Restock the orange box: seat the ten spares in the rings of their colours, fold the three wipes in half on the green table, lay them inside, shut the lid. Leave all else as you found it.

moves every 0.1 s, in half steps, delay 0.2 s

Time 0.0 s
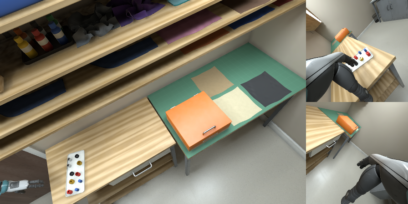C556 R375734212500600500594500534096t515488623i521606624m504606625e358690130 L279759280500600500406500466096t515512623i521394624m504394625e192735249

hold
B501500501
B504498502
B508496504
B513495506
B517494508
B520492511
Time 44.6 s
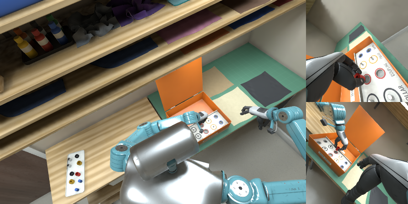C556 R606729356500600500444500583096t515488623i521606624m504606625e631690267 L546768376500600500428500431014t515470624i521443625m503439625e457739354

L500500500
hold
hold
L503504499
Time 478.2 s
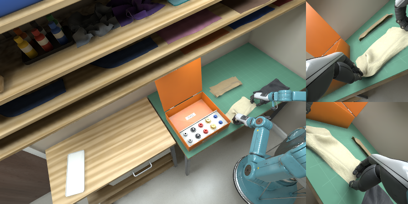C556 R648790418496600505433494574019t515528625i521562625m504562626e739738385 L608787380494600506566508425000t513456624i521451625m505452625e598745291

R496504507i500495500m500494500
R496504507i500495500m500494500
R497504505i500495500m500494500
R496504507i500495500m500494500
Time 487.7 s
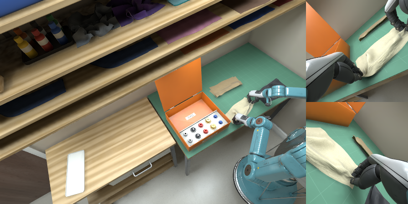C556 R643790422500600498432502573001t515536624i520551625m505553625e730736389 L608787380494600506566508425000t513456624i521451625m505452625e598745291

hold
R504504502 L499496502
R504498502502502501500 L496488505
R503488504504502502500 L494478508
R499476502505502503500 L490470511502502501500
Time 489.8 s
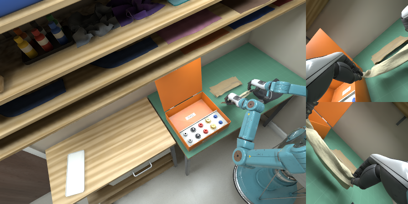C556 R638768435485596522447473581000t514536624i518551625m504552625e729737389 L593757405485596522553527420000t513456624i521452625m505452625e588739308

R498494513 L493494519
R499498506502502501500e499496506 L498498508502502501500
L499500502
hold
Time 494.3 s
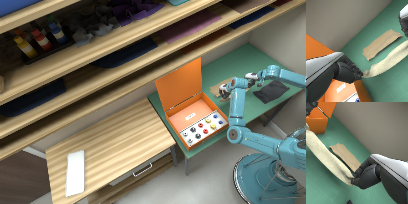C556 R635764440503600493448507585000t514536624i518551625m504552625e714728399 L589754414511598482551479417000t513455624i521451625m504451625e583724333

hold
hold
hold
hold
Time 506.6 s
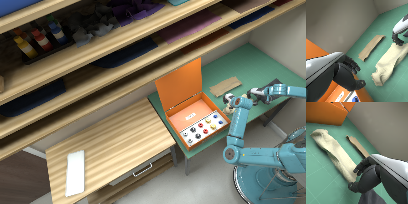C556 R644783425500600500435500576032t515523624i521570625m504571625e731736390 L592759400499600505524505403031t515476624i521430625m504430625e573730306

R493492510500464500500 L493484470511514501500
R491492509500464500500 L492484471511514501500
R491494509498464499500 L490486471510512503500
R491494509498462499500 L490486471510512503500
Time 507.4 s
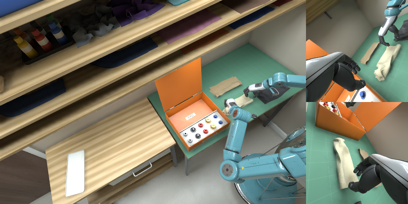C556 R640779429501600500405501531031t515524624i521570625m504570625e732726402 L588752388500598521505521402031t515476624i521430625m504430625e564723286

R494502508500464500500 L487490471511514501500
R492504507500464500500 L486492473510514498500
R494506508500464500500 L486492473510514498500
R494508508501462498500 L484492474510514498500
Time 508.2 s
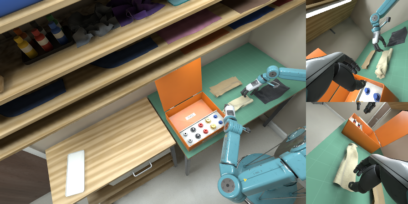C556 R638782432502600501402502479031t515524624i521570625m504570625e721720408 L583748377506593535485536408031t515476624i521430625m504430625e555704268

R495528502500478500500 L487496480505512498500
R497530501500486500500 L491498487505508498500
R499524502500492500500 L492498489504506500500
R500514500
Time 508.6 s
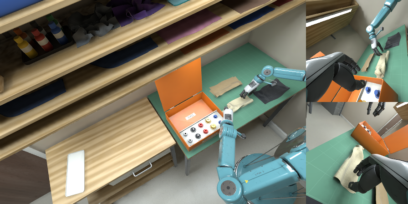C556 R637786433501600501408502462031t515524624i521570625m504570625e714719407 L581748373510591539478540411031t515476624i521430625m504430625e553696266

R500506500
hold
hold
hold
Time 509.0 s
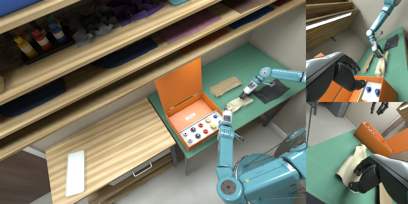C556 R637789433501600501409501458031t515524624i521570625m504570625e711720406 L579747372511591541476542413031t515476624i521430625m504430625e552692265

hold
R500504500
R500508500
R501508498
R500508500
R502510501
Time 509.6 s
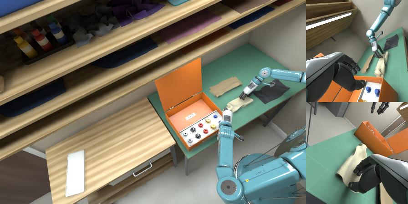C556 R637790433501600501409502458031t515524624i521570625m504570625e711720406 L580747372511591541476542413031t515476624i521430625m504430625e552692265

R502510501
R502510501501500498500m499501501
Rm499502501
Ri500502501
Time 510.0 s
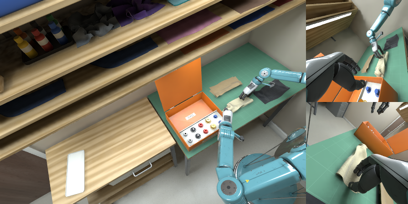C556 R636790433501600501409501458030t515524624i521569625m504569625e710720405 L580747372511591541476542413031t515476624i521430625m504430625e552692265

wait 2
Rm500503501
R504510500500500500500
Ri499503501
R502508501
hold
R502510501i500503500
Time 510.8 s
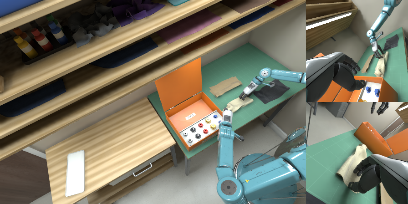C556 R637790433500600500409500458031t515524624i521569626m504570625e711720406 L580747372511591541476542413031t515476624i521430625m504430625e552692265

Rm501502501
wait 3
Rt499499500
R503510499498500499500
R503510499497500501500m500502501
R503510499499500502500
hold
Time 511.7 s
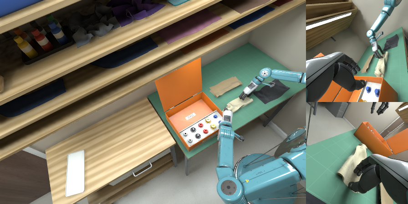C556 R636790433499600500409499458031t516524624i521571625m505570625e710720405 L580747372511591541476542413031t515476624i521430625m504430625e552692265

Rm499502501
Rt498499500i500500501
Ri501500500
hold
Rt498499501
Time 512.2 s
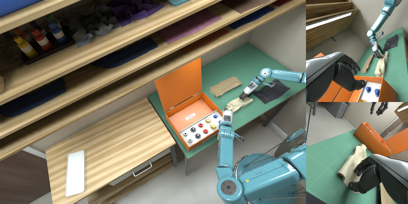C556 R636790433498600500409499458032t515524624i521571626m504570625e711720405 L580747372511591541476542413031t515476624i521430625m504430625e552692265

R502508501
Ri499499500m500502501
hold
Rt499504500i500496500m500496500
Rt500506500i500495500m500494500
Ri500495500
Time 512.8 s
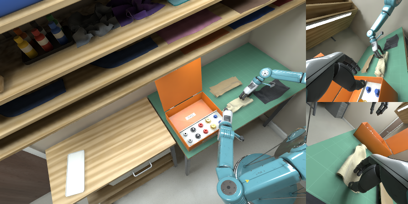C556 R637790433499600500409499459031t515524625i521570625m504570626e711720405 L580747372511591541476542413031t515476624i521430625m504430625e552692265

R501508498t499502500i500495500m500494500
R501508498t499501499i500495500m500494500
Ri500494500m500494500
Ri500494500m500494500
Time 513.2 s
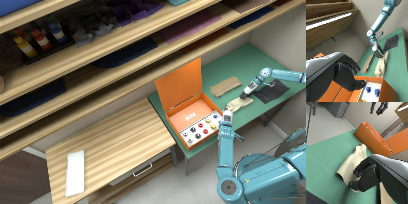C556 R637790433499600500409499459024t516526625i521565626m504564626e711720406 L580747372511591541476542413031t515476624i521430625m504430625e552692265

Ri500494500m500494500
Ri500494500m500494500
Ri500493500m500494500
Ri500492499m500494500
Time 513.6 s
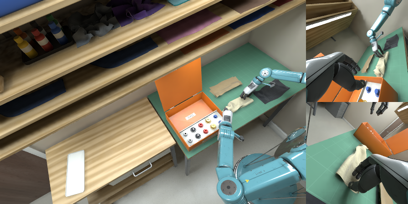C556 R636790433499600500409499458017t515524625i521558626m504556626e711720405 L580747372511591541476542413031t515476624i521430625m504430625e552692265

Ri500492498m500494499
Rt500504500i500496499m500499500
Rt501513497i499492497m501498498
Rt502521494i498487495m501495497
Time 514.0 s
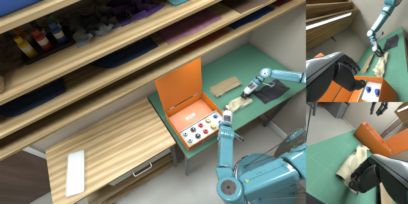C556 R636790433498600500409498458009t515526624i521550626m504550625e711721405 L580747372511591541476542413031t515476624i521430625m504430625e552692265

Rt503525492i498485493m501493496
hold
R498506499m500493497
Rt502522492i499486493
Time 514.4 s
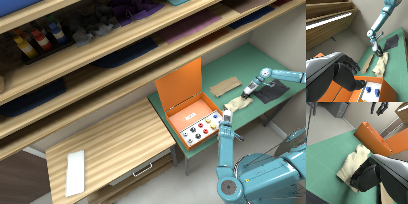C556 R637791433499600500409499458000t515532623i519546624m505548624e711720405 L580747372511591541476542413031t515476624i521430625m504430625e552692265

R499508497t502523492m500492497
hold
R501506498
Rt502524492i499486493
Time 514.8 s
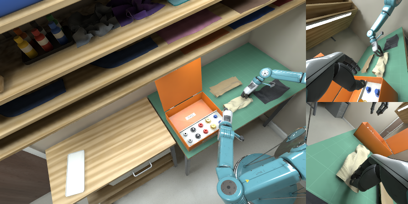C556 R637791433499600500409499458000t516532624i520545624m503546624e711720405 L580747372511591541476542413031t515476624i521430625m504430625e552692265

Rm502494497
hold
R500508500
Rt501522492
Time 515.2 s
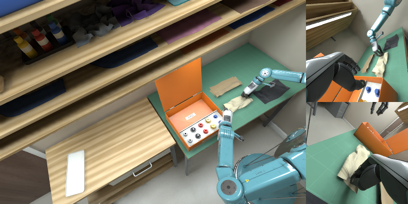C556 R637791433499600500409499458000t516535624i520543623m504545624e711720405 L580747372511591541476542413031t515476624i521430625m504430625e552692265

R501508498
hold
hold
hold
hold
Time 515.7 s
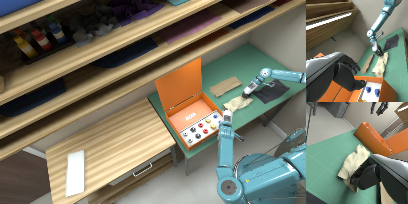C556 R637791433499600500409499458000t516535624i520544623m507544624e711720405 L580747372511591541476542413031t515476624i521430625m504430625e552692265

R501506498
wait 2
R500498500
R500494500
R502488501
R501480498
R501474498
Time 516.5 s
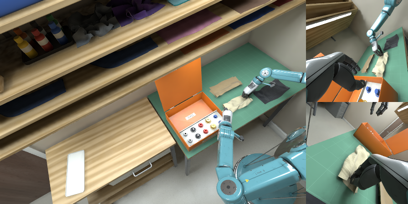C556 R637789433499600500409499458000t516535624i520544623m507545624e712720406 L579747372511591541476542413031t515476624i521430625m504430625e552692265

R500474500
R499478502497500501500
R498482499
R498486499
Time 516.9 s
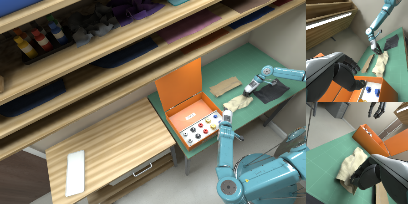C556 R637784433499600499409498458000t516536624i520544623m507545624e714719407 L580747372511591541476542413031t515476624i521430625m504430625e552692265

R500490500
hold
R500498500
hold
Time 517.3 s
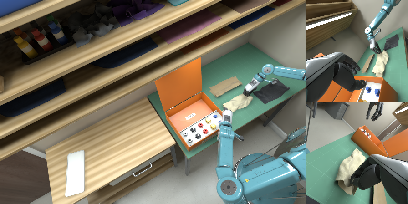C556 R637782433498600499409498458000t516536624i520544623m507544624e715719408 L580747372511591541476542413031t515476624i521430625m504430625e552692265

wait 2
R498496504
R494492508
R488490514
R486490520
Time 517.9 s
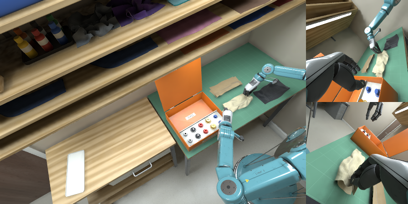C556 R636781433498600499409498458000t516536624i520544623m507544624e715719408 L580747372511591541476542413031t515476624i521430625m504430625e552692265

R485490522
R484494523503500499500
R483500525
R484506523
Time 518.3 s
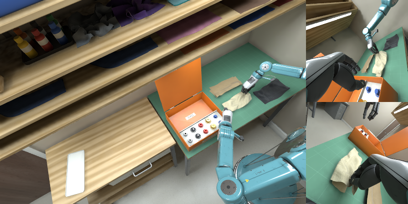C556 R633779437498600499409498458000t516536624i520544623m507544624e710716408 L580747372511591541476542413031t515476624i521430625m504430625e552692265

R488512521
R490518515
R497524505500500500500
R501526498
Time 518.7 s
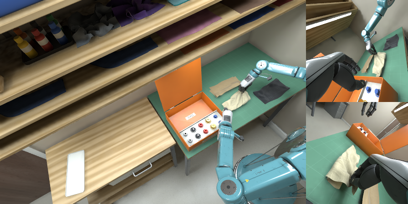C556 R630782442499600499409498458000t516536624i520544623m507544624e698711407 L580747372511591541476542413031t515476624i521430625m504430625e552692265

R504524495
R505520494
R505516494
R504510495
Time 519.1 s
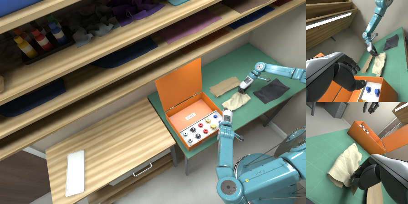C556 R631786441498600499409498458000t516535624i520544623m507544624e694711406 L580747372511591541476542413031t515476624i521430625m504430625e552692265

R502504496
R501502498
hold
hold
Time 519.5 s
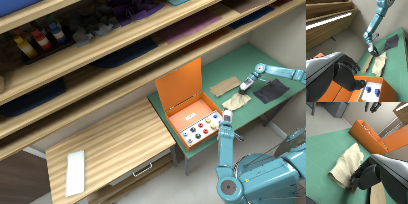C556 R631788440499600499409498458000t516535624i520544623m507544624e696712406 L580747372511591541476542413031t515476624i521430625m504430625e552692265

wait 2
Rt502521492i499488494
Rt501513495i500497498m498502499
Rt499496499i501515502m498515501
Rt499485501i501527502m499525502
Rt499483501i501524501m499520501
Ri500517500m499516500
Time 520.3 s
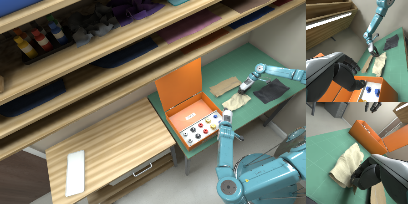C556 R631788440499600499409498458002t516535623i521551625m505553624e696712406 L580747372511591541476542413031t515476624i521430625m504430625e552692265

Rt500495500m499508500
hold
hold
hold
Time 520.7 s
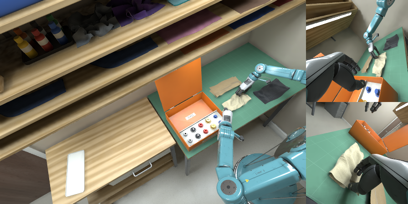C556 R631788440499600499409498458038t515520624i521573625m504573625e696712406 L580747372511591541476542413031t515476624i521430625m504430625e552692265

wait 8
R510498507 L505500509498498499500t500504500i500497500m500496500
R521492512500502500500 L508500520496496500500
R531482519500510500500 L511502532493492501500
R537472520500518500500 L514502540492490503500
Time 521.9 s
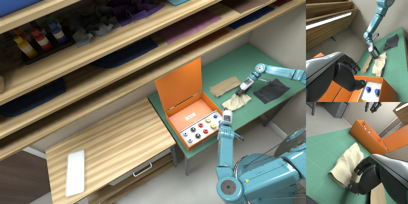C556 R632788441499600500409499458039t515520624i521574625m504574625e696712406 L580747373511591540476542412032t515477624i521429625m504429626e552693265

R531464518500526500500 L516502544492490503500
R523462511500532500500e578508514 L516502546490490502500
R511466505500534500500e564502509 L516504546490490502500
R504470502498536499500 L516504544490490502500
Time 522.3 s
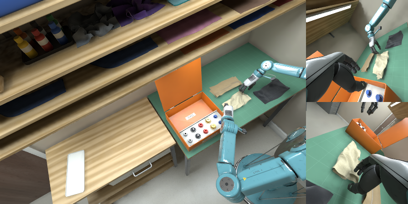C556 R639781445499600500404499472039t515520624i521574625m504574625e715716410 L583748381507593535482536408038t515480624i521427625m504426626e556708274

R500476500498538499500 L516506544490490502500
R500478500500538500500 L516506544490488502500
R499480502500538500500 L516510544490486502500
R497480501500538500500 L515510543491484500500
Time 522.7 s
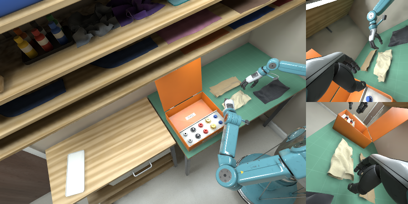C556 R640775446500600500400500499039t515520624i521574625m504574625e724717410 L586749390504596528489529405038t515480624i521427625m504426626e560718287

R497484501498538499500 L515514543491482500500
R499486502498538499500 L516518541491482500500
R499488502500538500500 L514520540491482500500
R499488502500538500500 L512522539491480500500
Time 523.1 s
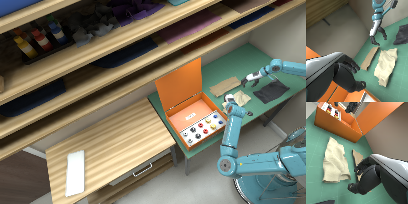C556 R640772446500600500403500522039t515520624i521574625m504574625e727717410 L589751398501597523499523403038t515480624i521427625m504426626e564723296

R498490499500538500500 L513526537491480500500
R498492499500538500500 L512528535491482500500
R497492501500538500500 L512528535491482500500
R499492502500538500500 L509528536489480499500
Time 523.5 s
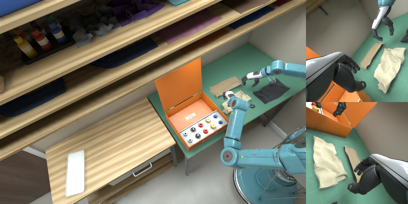C556 R640769446500600500414500551039t515520624i521574625m504574625e728720408 L592757407499599515514515402038t515480624i521427625m504426626e573729310

R499494502500538500500 L509528536490478497500
R499496502500536500500 L508530533490478497500
R500498500500532500500e487506494 L506528528490478497500
R500498500500528500500 L504524524490480497500
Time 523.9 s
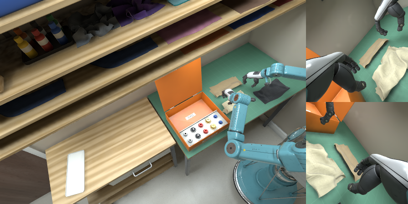C556 R640768446500600500429500570039t515520624i521574625m504574625e726722406 L594762413498600508527508404038t515480624i521427625m504426626e579731317

R500498500500522500500 L503520517492486498500
R498500499500514500500 L501514512496490498500
R498500499500508500500 L500506504498494499500
hold
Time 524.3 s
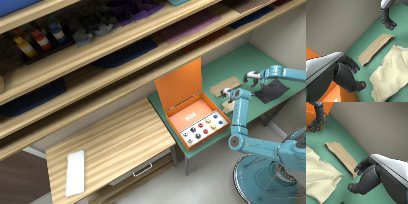C556 R640767447500600500446500584039t515520624i521574625m504574625e723723405 L595768418500600500540500408038t515480624i521427625m504426626e586731326

L500500500
hold
hold
R495506502t500504500i500496500m500496500 L499494493502500501500t500498500i500501500m500501500
R488516505t500507500i500497500m500498500 L500488482505500503500t501492499i500505499m500503499
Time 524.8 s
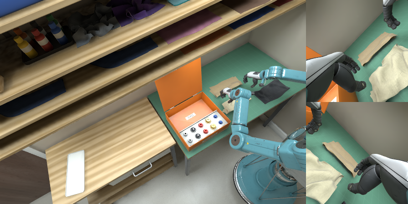C556 R639767446500600500448500585039t515520624i521574625m504574625e722724404 L595769419500600500542500409038t515480624i521427625m504426626e586731326

R483528507500502500500t500502500i500499500 L501482471507500504500t500497500i500502500m500503500
R479538507t500503500i500498500m500499500 L502478465509500504500t500495500i500503500m500502500
R479544507498502499500t501510498i500493499m500496499 L501476462509500504500t500489498i500507499m500504499
R481544506498502499500t500501500i500499500m500499500 L501474462509500504500t500499500i500502500m500501500
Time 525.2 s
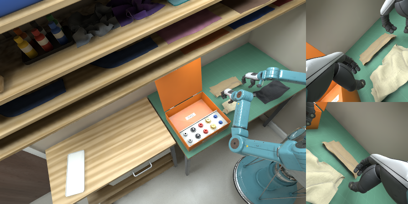C556 R637772448500600500449500586032t515524624i521571625m504571625e720724404 L595766415498600504542504409031t515475624i521430625m504429625e585732323

R487544505t500497500 L501474462509500504500t500505500i500498500
R492546503500502500500 L501476462509502504500
R493544501 L501478467507502504500t500504501
R496536500 L501482471505500503500
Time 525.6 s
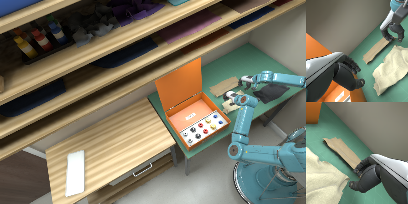C556 R633781449501600498450502586029t515526624i521569625m504570625e714725402 L595760407495599511542512410028t515474624i521431625m504430625e582734314

R498528499 L502486479505500503500e487498480
R502520501 L501490485
L500494491502500501500
hold
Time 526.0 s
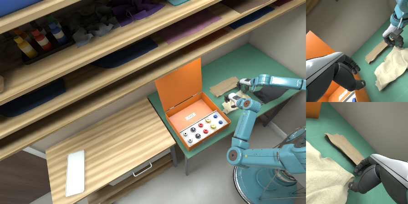C556 R633788449501600498450502587031t515524624i521570625m504570625e711727399 L595757402493598516541518410031t515476624i521430625m504430625e580734308

R500500500
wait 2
R500502500
R500506500
R498508499
R498508499
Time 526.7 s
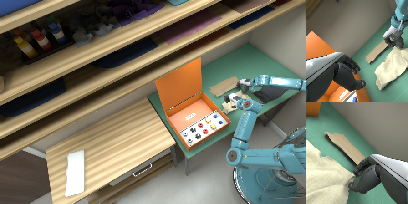C556 R633789449501600499450502587031t515524624i521570625m504570625e711727399 L595756401492598516541518410031t515476625i521430625m504430625e579734307

R500508500
R502508501
hold
R503506499
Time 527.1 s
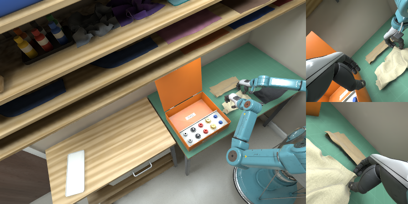C556 R632791449500600499450501587031t515524624i521570625m504570625e710727399 L595756401492598516541518410031t515476625i521430625m504430625e579734307

hold
Rt500500501
Ri500500501
Rt500502500i500499500m500498500
R503508499t500505500i500495500m500495500
R504508497t500506500i500495500
